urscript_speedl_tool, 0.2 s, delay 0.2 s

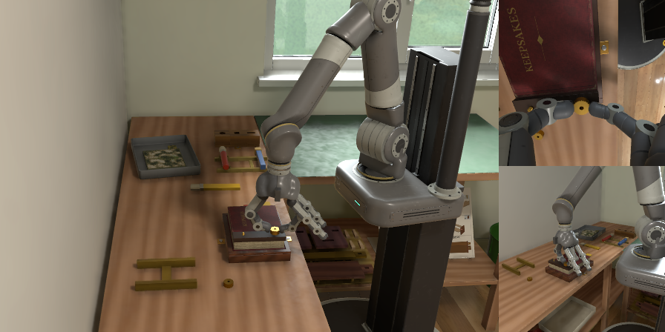R 97 833 1391, 0 100 -1, 100 0 -5, 20, tips 0 -23 158, 30 125 157, 0 20 161, -30 125 157. Base. Camera 913, 1 42 91, 100 -3 0

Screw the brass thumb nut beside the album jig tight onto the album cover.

speedl(in_tool([0.000, 0.000, 0.000, 0.00, 0.00, 0.00]), a=5)
rq_move(252)
set_thumb([0.000, 0.058, -0.032])
set_index([0.000, -0.024, 0.018])
set_middle([0.000, -0.082, -0.058])
set_ring([0.000, -0.033, 0.028])
set_base([0.000, 0.000, 0.00])
